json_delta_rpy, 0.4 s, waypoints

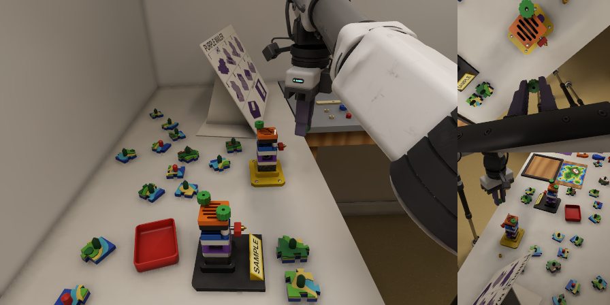R 570 -259 144, 1 0 -100, -58 -81 0, 18. Base. Camera 740 219 386, -4 -86 -51, -100 8 -5

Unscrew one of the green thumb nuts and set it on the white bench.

{"arm": {"position": {"x": -12.2, "y": 11.7, "z": -72.2}, "rotation": {"roll": 0.0, "pitch": -0.1, "yaw": -31.3}, "grip": 0.00}, "base": {"forward": -0.2, "left": 0.0, "turn_left": 0.0}}
